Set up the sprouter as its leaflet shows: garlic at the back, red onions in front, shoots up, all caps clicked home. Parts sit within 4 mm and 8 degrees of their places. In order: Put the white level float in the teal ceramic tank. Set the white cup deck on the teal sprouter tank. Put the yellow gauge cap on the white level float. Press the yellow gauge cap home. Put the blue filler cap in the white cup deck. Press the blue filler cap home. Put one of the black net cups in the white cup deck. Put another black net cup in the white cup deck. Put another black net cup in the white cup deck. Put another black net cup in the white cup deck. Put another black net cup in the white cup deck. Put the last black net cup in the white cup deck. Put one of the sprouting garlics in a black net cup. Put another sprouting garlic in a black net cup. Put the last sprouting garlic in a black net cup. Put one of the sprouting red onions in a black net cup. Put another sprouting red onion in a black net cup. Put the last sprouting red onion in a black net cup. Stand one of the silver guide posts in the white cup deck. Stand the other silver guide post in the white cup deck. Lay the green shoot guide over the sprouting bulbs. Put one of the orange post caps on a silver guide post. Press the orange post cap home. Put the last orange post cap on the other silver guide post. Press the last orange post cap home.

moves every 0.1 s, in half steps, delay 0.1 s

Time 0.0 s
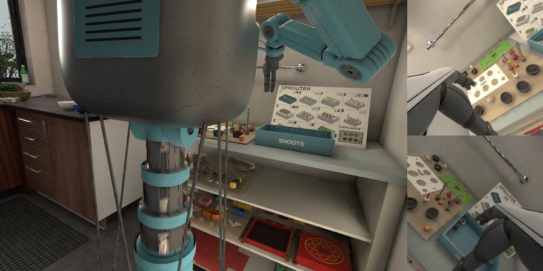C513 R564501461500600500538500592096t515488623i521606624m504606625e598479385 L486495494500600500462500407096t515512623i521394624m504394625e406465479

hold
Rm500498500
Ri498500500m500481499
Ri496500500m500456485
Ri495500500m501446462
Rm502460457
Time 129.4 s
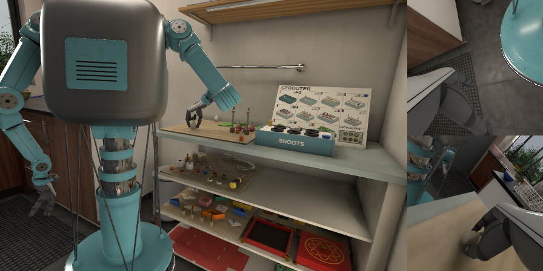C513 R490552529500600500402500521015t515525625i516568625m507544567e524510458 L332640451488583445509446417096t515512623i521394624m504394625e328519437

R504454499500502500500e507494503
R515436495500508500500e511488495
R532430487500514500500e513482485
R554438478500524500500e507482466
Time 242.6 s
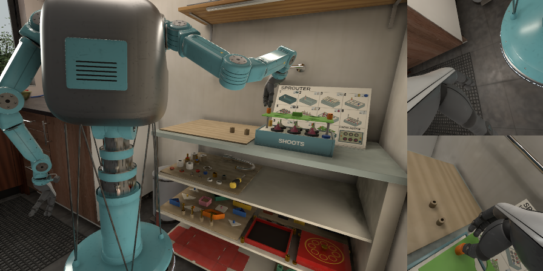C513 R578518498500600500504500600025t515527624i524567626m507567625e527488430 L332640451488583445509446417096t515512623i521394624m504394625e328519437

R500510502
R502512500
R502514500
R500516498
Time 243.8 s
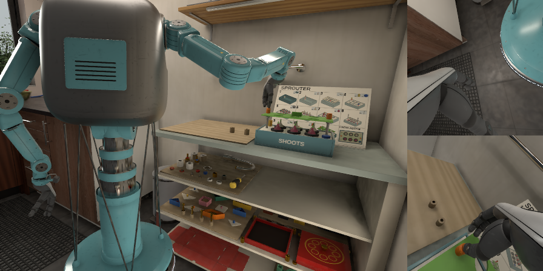C513 R577518499500600499504501600024t515528624i524567626m507567625e527488431 L332641451488583445509446417096t515512623i521394624m504394625e328519437

hold
Rt500495502
R501524496
R501506496
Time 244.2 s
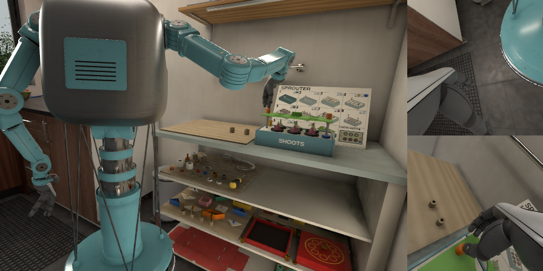C513 R577518498500600499504501600024t515528624i524567626m507567625e527488431 L332641451488583445509446417096t515512623i521394624m504394625e328519437

R503482495t499494502
R502448491
R498418484502502500500t500501499e510482500
R497410468502506500500t500504499e506488499
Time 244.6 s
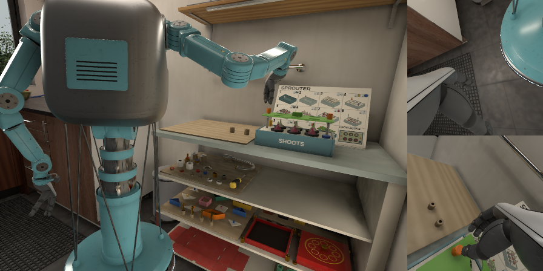C513 R578511497500600500504500600030t515522626i524567626m507567625e528487430 L332640451488583445509446417096t515512623i521394624m504394625e328519437

R498414453500508500500t500503499m500501500e500486490
R496426437500510500500t500495499i500506500m500506500e493478477
R493436434500512500500t500489500i500512500m500512500
R496454444500510500500t500484500i500516500m500516500
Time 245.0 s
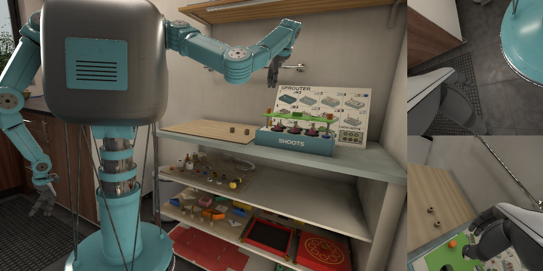C513 R577494486500600500511500599033t515523625i524571626m507571625e528483428 L332640451488583445509446417096t515512623i521394624m504394625e328519437

R498470462498506500500t500484500i500516500m499516500
R500486480
Rm500505500
hold
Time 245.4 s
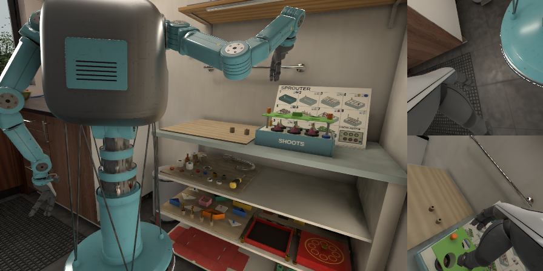C513 R576488479500600500515500599067t515506625i524588626m506588625e526480424 L332640451488583445509446417096t515512623i521394624m504394625e328519437

hold
hold
hold
hold
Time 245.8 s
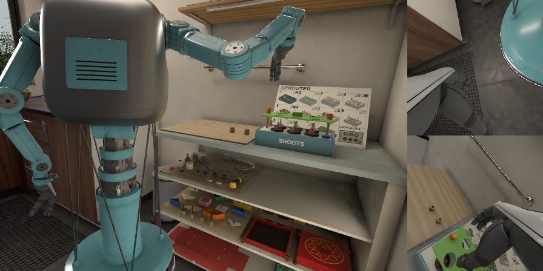C513 R576488479500600500515500599069t515505625i524589626m507589626e526480424 L332640451488583445509446417096t515512623i521394624m504394625e328519437

hold
hold
hold
hold
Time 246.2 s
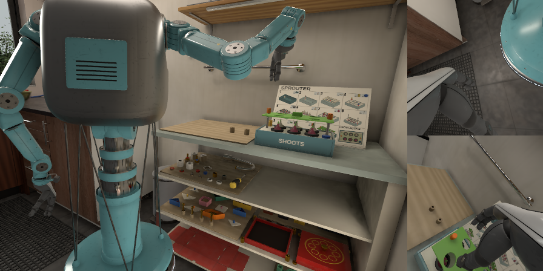C513 R576488479500600500515500599069t515505625i524589626m507589626e526480424 L332640451488583445509446417096t515512623i521394624m504394625e328519437

hold
hold
hold
hold
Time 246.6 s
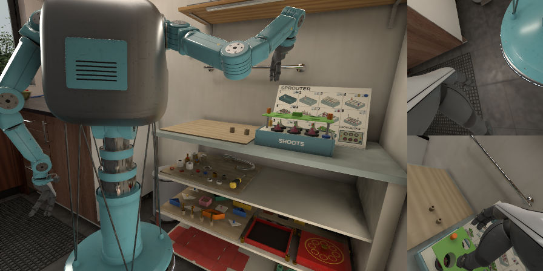C513 R576488479500600500515500599069t515505625i524589626m507589626e526480424 L332640451488583445509446417096t515512623i521394624m504394625e328519437

hold
hold
hold
hold
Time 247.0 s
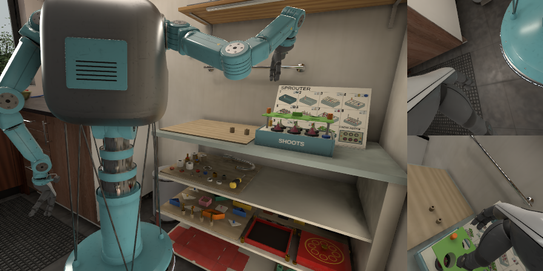C513 R576488479500600500515500599069t515505625i524589626m507589626e526480425 L332640451488583445509446417096t515512623i521394624m504394625e328519437

done
